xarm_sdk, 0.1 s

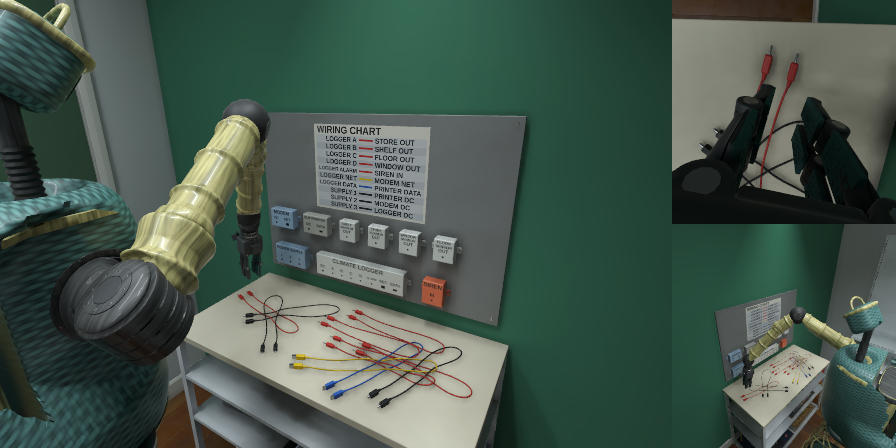R 727 239 123, 3 11 -99, 96 -27 0, 30. Camera -180 -747 766, 79 52 -34, 54 -84 -2
arm.set_servo_cartesian([727.3, 238.9, 122.8, -179.8, -6.3, 74.4])
arm.set_gripper_position(224)

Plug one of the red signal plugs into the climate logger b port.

arm.set_servo_cartesian([732.9, 250.2, 121.5, -180.2, -6.9, 74.9])
